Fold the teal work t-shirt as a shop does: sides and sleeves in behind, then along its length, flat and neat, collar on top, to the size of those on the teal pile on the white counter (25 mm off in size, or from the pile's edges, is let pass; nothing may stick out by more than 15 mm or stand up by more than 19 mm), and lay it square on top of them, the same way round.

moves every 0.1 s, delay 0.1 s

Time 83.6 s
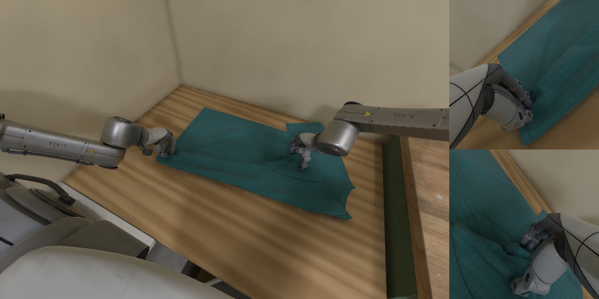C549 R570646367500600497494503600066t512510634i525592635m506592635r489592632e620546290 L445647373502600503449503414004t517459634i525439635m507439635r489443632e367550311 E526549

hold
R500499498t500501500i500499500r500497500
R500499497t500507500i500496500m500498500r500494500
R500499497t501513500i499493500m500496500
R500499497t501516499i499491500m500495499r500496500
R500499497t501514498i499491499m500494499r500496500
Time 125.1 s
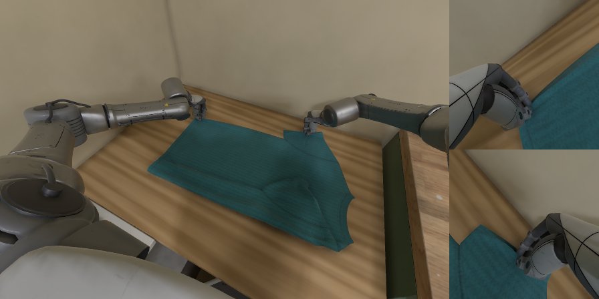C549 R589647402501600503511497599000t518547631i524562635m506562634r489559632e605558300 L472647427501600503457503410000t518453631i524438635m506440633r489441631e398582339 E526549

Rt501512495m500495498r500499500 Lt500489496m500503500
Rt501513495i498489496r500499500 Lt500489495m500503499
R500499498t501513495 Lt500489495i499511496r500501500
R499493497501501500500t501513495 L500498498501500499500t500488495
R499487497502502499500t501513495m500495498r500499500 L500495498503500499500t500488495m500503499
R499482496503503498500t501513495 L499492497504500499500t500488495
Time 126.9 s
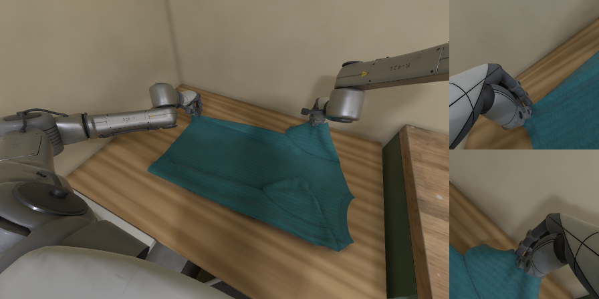C549 R584622390508598518526481595000t518547632i526561636m507560635r489556632e601520297 L470637422509597521459523412000t518452631i524438635m507441634r489443631e388582331 E526549

Rt501515494i497487495 Lt500489495
R500499498t501515494 Lt500489495
Rt501515494 Lt500488495
Rt501515494 L500498497t500488495
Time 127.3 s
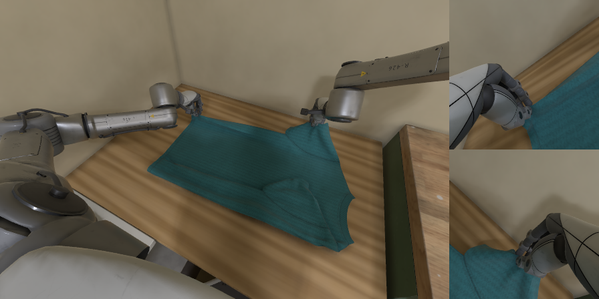C549 R584622389508598517526481595000t518548632i525561636m506560635r489555632e601520297 L470637422509597521459523412000t518452631i524438635m507441634r489443631e388582331 E526549

R500499497t501515494 L500498497t500488495
Rt501515494 Lt500489495
Rt501515494 Lt500489495
Rt501515494 Lt500488495
Rt501515494 Lt500488495
Rt501515494 Lt500489495
Rt501515494i498486495m500494498r500499500 Lt500489495
R499497494501501500500t501515494 L500497498501500499500t500488495
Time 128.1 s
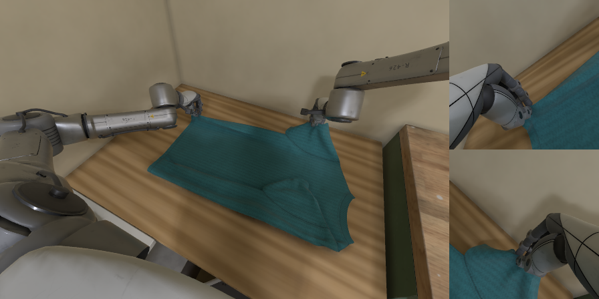C549 R584622389508598517526481595000t518548633i525562636m506560635r489555632e601520297 L470637422509597521459523412000t518452631i524438635m507441634r489443631e388582330 E526549

R494490485503503500500t501515493 L498495494503500498500t500488495
R489484476504504499500t501516493i497486495m500493497 L496492490505500498500t500489495
R487482471505505499500t501516493 L494492487506500497500t500489495
R487485468505505499500t501516493 L494493487506500497500t500489495
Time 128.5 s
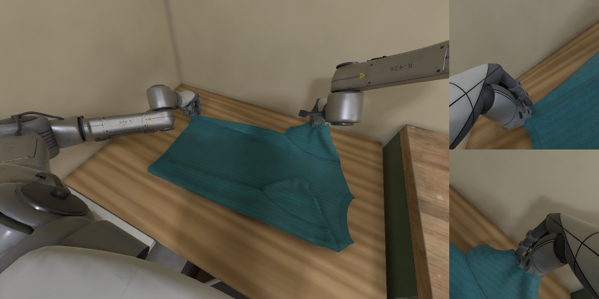C549 R581618383510597521530477592000t518547633i525561636m506559635r489554632e602514294 L468635419512596526459528413000t518452631i524438635m507441634r489443631e384584326 E526549

R486488467505505499500t501516493 L495495487505500497500t500489496m499504499
R486491467504505499500t501517493r500499500 L495496487505500498500t500489496
R485494466504505499500t501517493e494492500 L495497486506500498500t500489495
R485496465505505499500t501517493 L494497486506500497500t500488495i499512496r500501500
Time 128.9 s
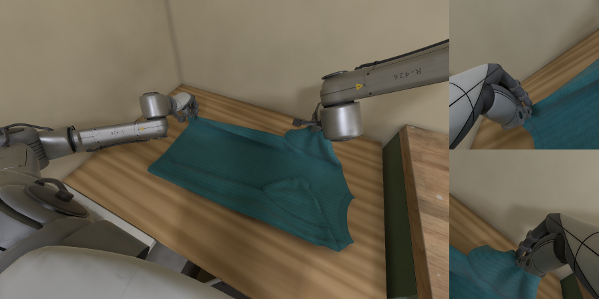C549 R575613369512595528537469588000t518547633i525561636m506559635r489554632e603509292 L466633415516593533460537416000t518452631i524438635m506441634r489443631e380588319 E526549

R485499464505505499500t501517493 L494498486506500497500t500488495
R485502465505505499500t501517493i498486494 L494500486506500497500t500488495
R485505466505505499500t501517493 L495501487505500497500t500488495m500504498
R486507467504505499500t501517493 L495502487505500498500t500488495
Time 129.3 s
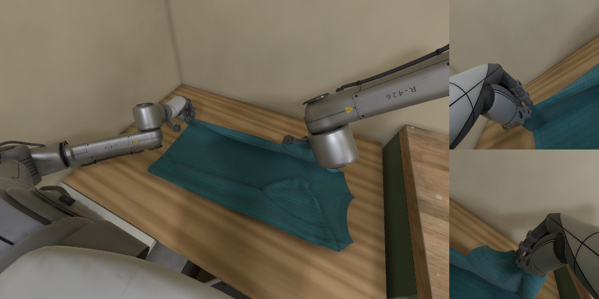C549 R568613355516592535542462582000t518547633i526561636m506559635r489553632e600510294 L464633409520589541462546419000t518452631i525439635m506441634r489443631e377595310 E526549

R486510468504505499500t501517493 L496503488506501498500t500488495
R487512469505505500500t501517493 L495504488506500497500t500488495
R488514471505505500500t501516493 L495505489506500497500t500488495e502521479
R489515474505504499500t501516493 L496505490505500497500t500488495e503521480
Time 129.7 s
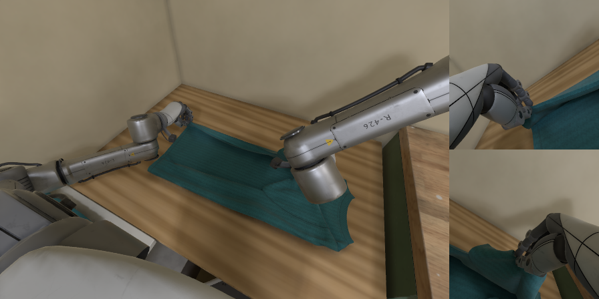C549 R563617342518590540548456576000t518547633i526560636m506559635r489553632e594518300 L462634405523584548464554424000t518452631i525439635m506441634r489443631e376603300 E526549

R490516477505504499500t501517493e477525517 L497506490505500497500t500488495e506523479
R491517479505504500500t501517493e471521516 L497506491505500498500t500488495e508524479
R492517481504504500500t501516493e470521515 L497506492505500498500t500488495e510524479
R493518483504504500500t501516493e477526512 L497507493505500498500t500488495e511524480
